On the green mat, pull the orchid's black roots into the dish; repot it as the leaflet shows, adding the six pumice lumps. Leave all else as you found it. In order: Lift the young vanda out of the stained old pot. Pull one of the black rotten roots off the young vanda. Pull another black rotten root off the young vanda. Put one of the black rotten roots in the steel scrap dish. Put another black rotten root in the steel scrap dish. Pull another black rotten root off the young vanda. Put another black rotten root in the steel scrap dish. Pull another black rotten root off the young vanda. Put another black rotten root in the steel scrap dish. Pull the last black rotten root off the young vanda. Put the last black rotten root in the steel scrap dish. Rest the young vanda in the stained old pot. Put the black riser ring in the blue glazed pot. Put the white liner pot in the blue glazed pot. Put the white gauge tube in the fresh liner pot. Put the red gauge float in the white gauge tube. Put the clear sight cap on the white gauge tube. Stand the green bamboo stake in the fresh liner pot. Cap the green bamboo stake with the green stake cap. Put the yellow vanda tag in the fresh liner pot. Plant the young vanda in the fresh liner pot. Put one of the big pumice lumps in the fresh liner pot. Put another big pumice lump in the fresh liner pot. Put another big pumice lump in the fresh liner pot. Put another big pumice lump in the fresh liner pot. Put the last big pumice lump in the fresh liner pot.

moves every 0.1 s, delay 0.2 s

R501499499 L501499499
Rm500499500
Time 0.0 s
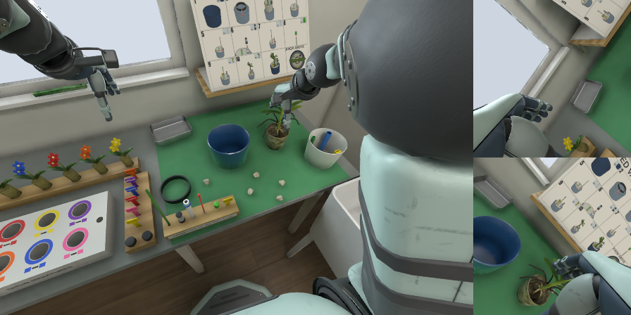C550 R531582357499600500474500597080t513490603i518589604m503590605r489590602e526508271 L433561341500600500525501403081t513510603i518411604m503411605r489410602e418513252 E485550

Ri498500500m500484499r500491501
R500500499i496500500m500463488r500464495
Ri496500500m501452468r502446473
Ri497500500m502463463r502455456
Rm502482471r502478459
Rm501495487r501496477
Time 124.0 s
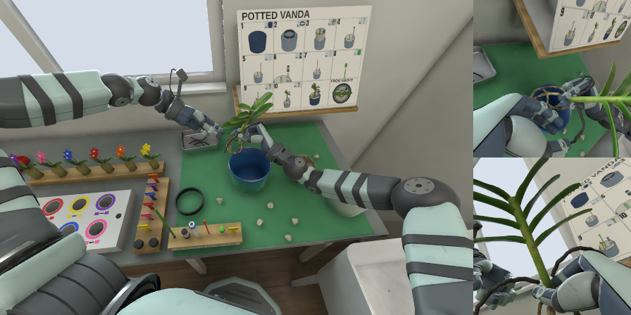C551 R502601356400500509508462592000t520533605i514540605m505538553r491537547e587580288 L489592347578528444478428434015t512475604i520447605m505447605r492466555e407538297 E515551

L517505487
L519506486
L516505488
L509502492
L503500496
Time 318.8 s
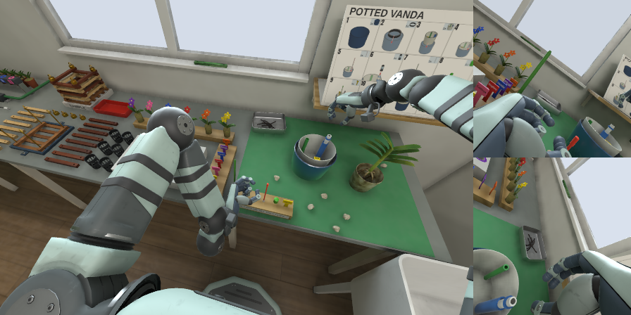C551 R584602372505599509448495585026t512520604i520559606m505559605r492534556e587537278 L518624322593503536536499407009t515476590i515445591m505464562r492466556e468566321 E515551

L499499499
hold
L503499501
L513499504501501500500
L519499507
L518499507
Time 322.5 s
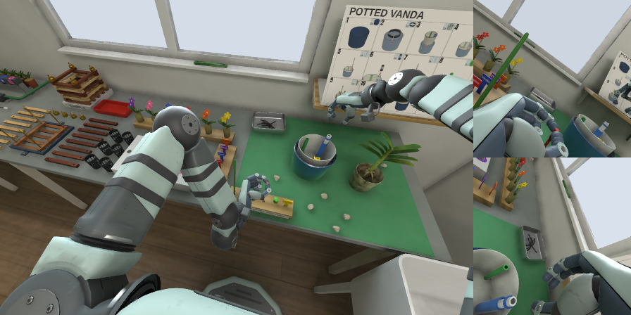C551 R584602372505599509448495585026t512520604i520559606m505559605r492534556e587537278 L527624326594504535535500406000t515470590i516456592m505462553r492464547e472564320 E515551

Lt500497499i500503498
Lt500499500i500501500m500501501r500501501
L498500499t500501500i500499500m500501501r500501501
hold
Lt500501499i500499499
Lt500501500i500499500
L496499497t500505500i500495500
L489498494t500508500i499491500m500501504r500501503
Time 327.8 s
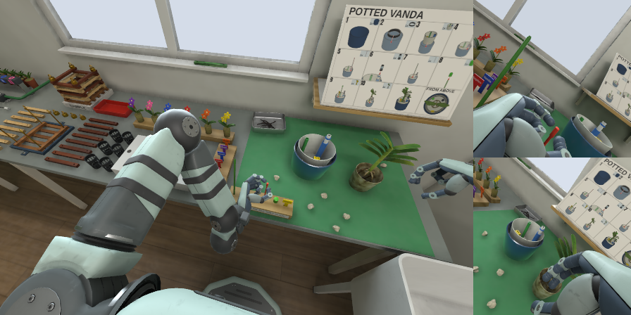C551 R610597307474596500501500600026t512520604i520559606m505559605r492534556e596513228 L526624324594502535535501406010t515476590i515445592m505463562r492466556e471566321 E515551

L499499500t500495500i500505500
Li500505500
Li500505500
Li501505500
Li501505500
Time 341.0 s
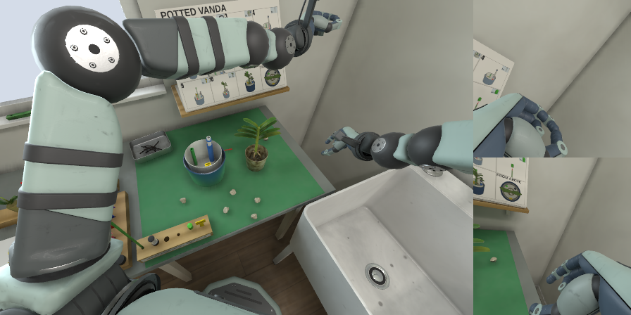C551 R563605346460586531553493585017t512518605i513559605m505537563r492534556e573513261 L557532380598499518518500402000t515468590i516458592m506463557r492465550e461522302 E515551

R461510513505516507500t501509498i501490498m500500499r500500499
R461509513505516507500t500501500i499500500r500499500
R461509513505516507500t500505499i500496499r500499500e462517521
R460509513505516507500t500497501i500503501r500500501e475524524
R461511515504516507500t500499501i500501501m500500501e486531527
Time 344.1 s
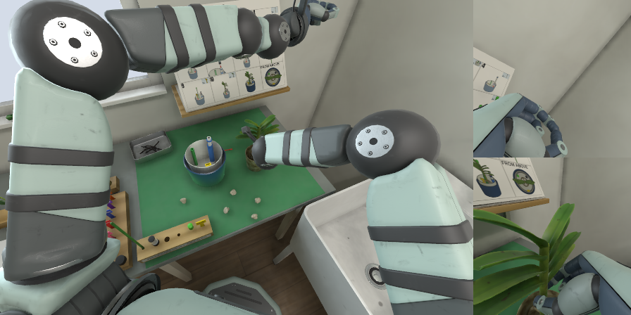C551 R521626370457570557581503558003t513527605i513550606m505537563r492534556e550544290 L556530380598499518518499402000t515468590i516458592m506463557r492465550e460521301 E515551

Rt500505498i501494497m500500499r500500499
R500499499t501509497i502490496m500500497r500500497
R500488499t501511497i501492496
R500474498501500499500t501511497i501491497m500500497
R500466497m500500497r500500498
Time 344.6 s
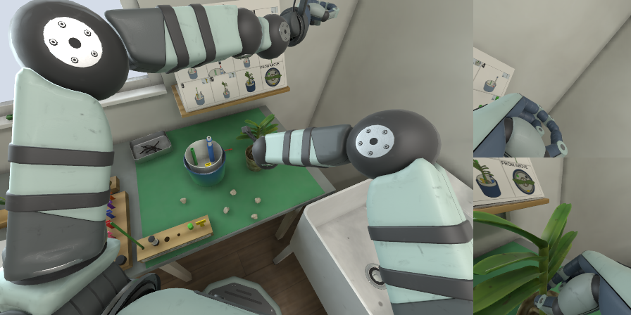C551 R521626370457570556581503558001t512528604i514546606m505537561r492534554e550543289 L556530380598499518518499402000t515468590i516458592m506463557r492465550e460521301 E515551

R499463497501500499500r500500498
R500464498
R500468498500500499500m500500497r500500498
R500480499500500499500
R500492499
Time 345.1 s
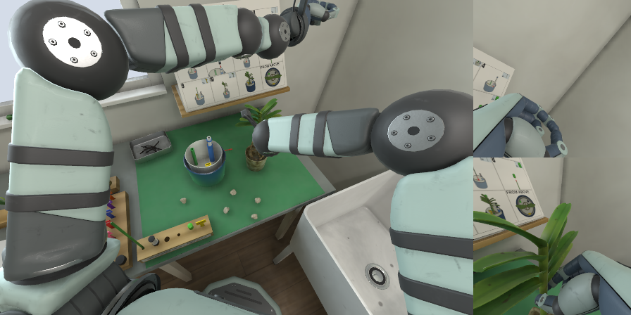C551 R521608369458570557581501558001t512529604i513547606m505537558r492534551e551532283 L556530380598498518518500402000t515468590i516458592m506463557r492465550e460521301 E515551

Rt502509497m500500498r500501498
hold
hold
Rm500501498r500501498
R501499498
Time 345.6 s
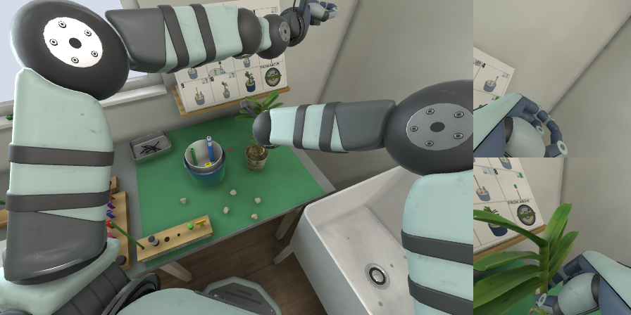C551 R521604369459571557581500558001t513529604i513547606m505537554r492535548e551531282 L556530380598499518518499402000t515468590i516458592m506463557r492465550e460521301 E515551

hold
R501499498
hold
hold
R508494499500502500500 L491513497499500506500
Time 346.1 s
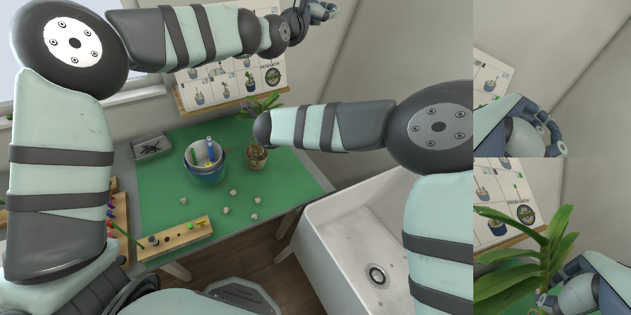C551 R521604369459571557581500558001t513529604i513547606m505538553r492536547e551531282 L556530380598499518518499402000t515468590i516458592m506463557r492465550e460521301 E515551

R516491498500504500500 L481527496497499512500t500499499i500500499m500500501r500500501
R523493495501505500500 L475535495496499515500t500504500i499493500m500501503r500501503
R528498491500506500500 L473539495496499517500t500508501i499488500m500500505r500501504
R532500490500506500500 L472542495496500519500t500508501i499489501r500501504
R532500491500506500500 L472543495496500519500i499493500m500500502
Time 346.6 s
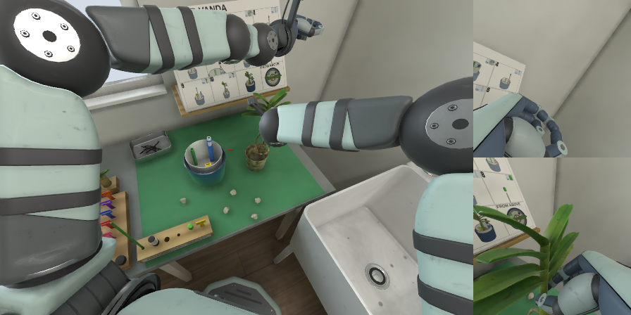C551 R529602368462570560585500553001t513529604i513547606m505538553r492536547e556528281 L548543379597517519520499402000t515469590i516455591m506464559r492466552e454518299 E515551

R531500491500506500500 L473542495496499518500m500500501
R531500490500506500500 L473542496496499518500
R531501490500506500500 L473542496496500519500
R531501490500507500500 L474542497496500519500
R529500491500506500500 L475542499495499519500
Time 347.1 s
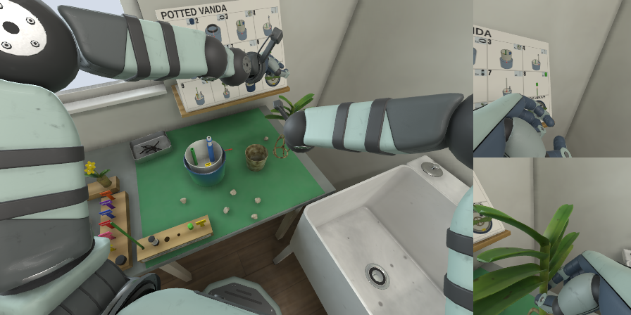C551 R546603364469571564590500543001t513529604i513547606m505538553r492536547e564526278 L532568377584551517521498402009t515476591i515446591m506464562r492466555e451516297 E515551

R525500492500505500500 L476542501495499518500
R515500495 L478542503496500518500
L479543505496500519500
R500499499 L479543507496499519500
L480542509496499518500
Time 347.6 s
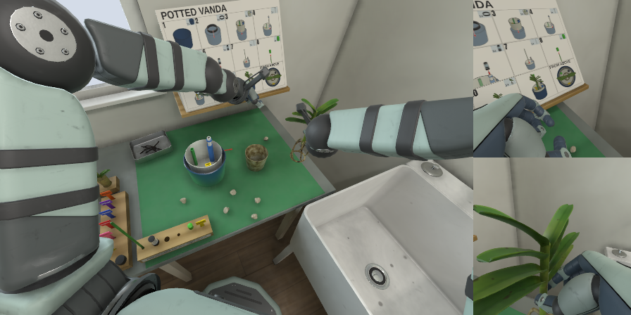C551 R559603361475571566594501535001t513529604i513547606m505538553r492536547e569525276 L518593378561578512522498402009t515476591i515446591m506464562r492466555e457519300 E515551

L482542511496499518500
L483542511496499519500
L483543511496500519500
L482543512496500518500
L482543512497499518500
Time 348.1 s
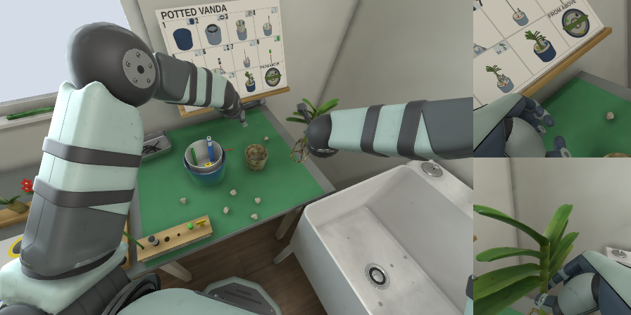C551 R559603360475571566594501535001t513529604i513547606m505538553r492536547e569525276 L507618384529595506524498403009t515476591i515446591m506464562r492466555e470531307 E515551

L483543511497499518500
L485542509497500516500
L488540507497500513500
L493534504499500507500
L498527501500500502500
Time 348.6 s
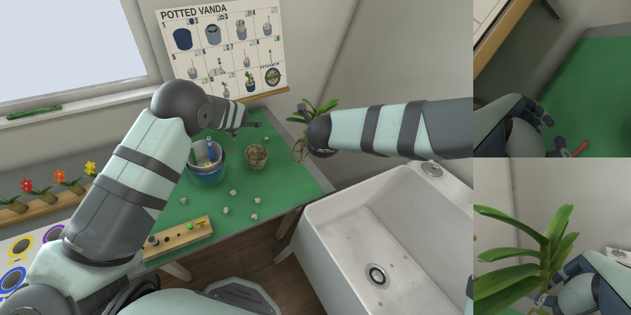C551 R558603360475571566594501535001t513529604i513547606m505538553r492536547e569525276 L497643390497600499525499403009t515476591i515446591m506464562r492466555e482553313 E515551

L499514499
hold
hold
hold
hold
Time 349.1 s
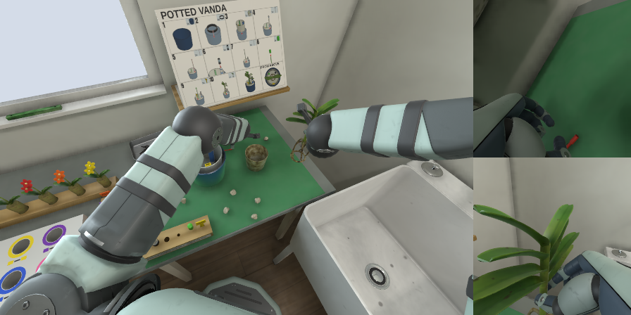C551 R558603360475571566594501535001t513529604i513547606m505538553r492536547e569525276 L496653391494600498525499403009t515476591i515446591m506464562r492466555e483560314 E515551

hold
L500499499
R499499499
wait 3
L499508497
L498516496
L498516496
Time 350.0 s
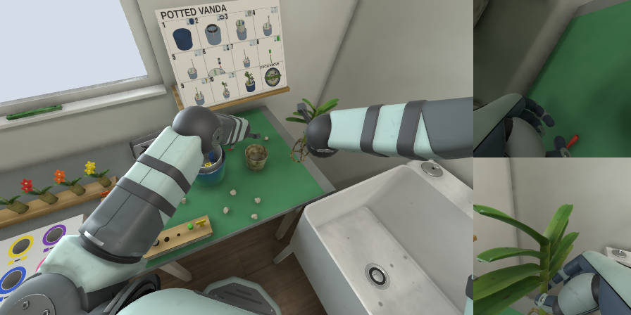C551 R558603360475571566594501535001t513529604i513547606m505538553r492536547e569525276 L496653391494600498525500403009t515476591i515446591m506464562r492466555e483561315 E515551

L498512498
L499510498
L499509498
L500505499
hold
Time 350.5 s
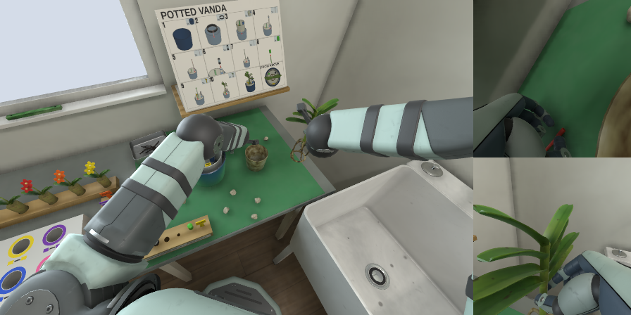C551 R558603360475571566594501535001t513529604i513547606m505538553r492536547e569525276 L495661390494600498525499403009t515476591i515446591m506464562r492466555e483567315 E515551

hold
hold
L499501498i500499501
L499502499
hold
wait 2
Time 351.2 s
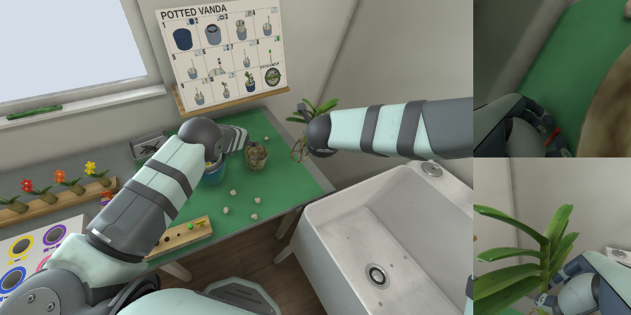C551 R558603361475571566594501535001t513529604i513547606m505538553r492536547e569525276 L495662390494600498525500403009t515476591i515446591m506464562r492466555e483568316 E515551

L499501498t500496500i500502501
L499500498t500495500i500504501
hold
Li501505500
Li501505500
Lt500499500i501505500
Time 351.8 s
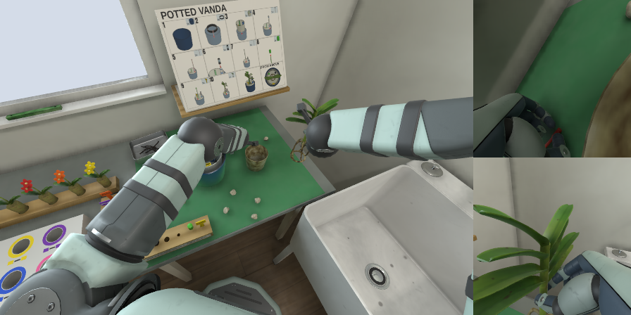C551 R558603360475571566594501535001t513529604i513547606m505538553r492536547e569525276 L495662390494600498525500403003t515472591i515449592m506464562r492466555e483568315 E515551

Lt499497500i500505500
Rt501508498i502489496 Lt499496500i500505500
Lt500496500i500504500
Lt500500499i500501500
Lt501498498i501503498m500500499r500500499
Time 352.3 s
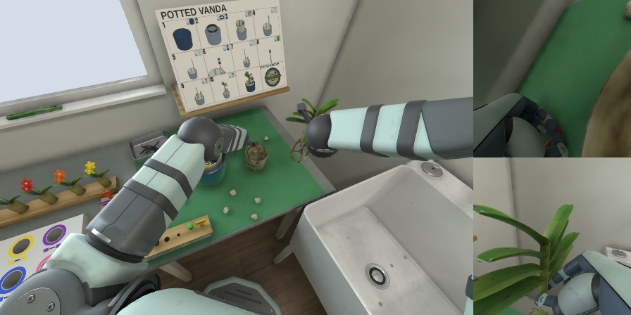C551 R558603360475571566594501535001t513528605i514546606m505538553r492536547e569525276 L495662390494600498525500403000t514469591i516455592m506464562r492466555e483567316 E515551

Lt501496497i501504497m500500497r500500497
hold
Lt501495497i501505497m500500497
Lt501495498m500500497r500500498
Lr500500498
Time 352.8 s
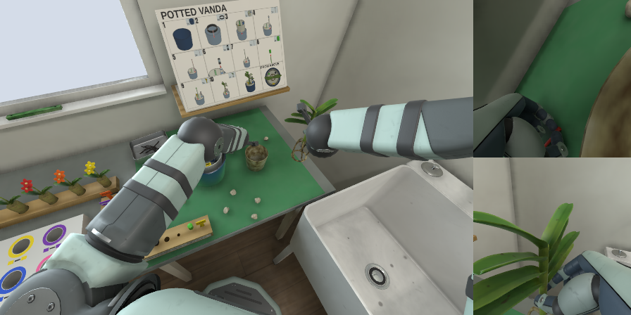C551 R558603360475571566594501535002t513528605i514546606m505538553r492536547e569525276 L495662390494600498525500403000t515469590i516455591m506463559r492466552e483568316 E515551

Lm500500497r500500498
hold
L500497498m500500497r500500498
L500494498
L500491500
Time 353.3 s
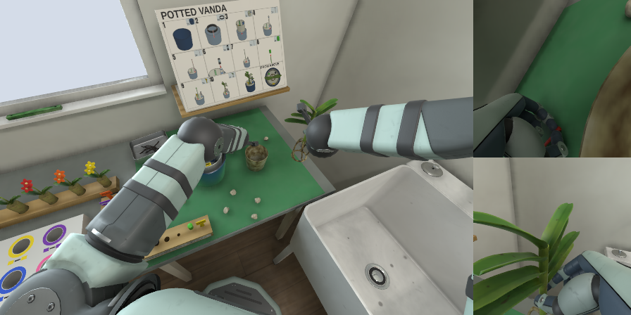C551 R558603360475571566594501535002t513528605i514546606m505538553r492536547e569525276 L495662390494600498525499403000t515468590i516455591m506463555r492466550e483567315 E515551

L499489499m500499499r500499498
L499487498
L499485499
L499485499
L500486499i500506497r500499500
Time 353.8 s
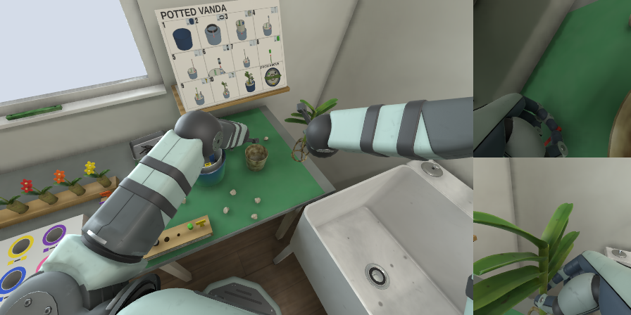C551 R558603360475571566594501535002t513528605i514546606m505538553r492536547e569525276 L495656390494600498525500403000t515468590i516455591m506462553r492465547e483562315 E515551

Rt502510497i501491496 L500492499
L500497498
hold
hold
L514494502502499496500
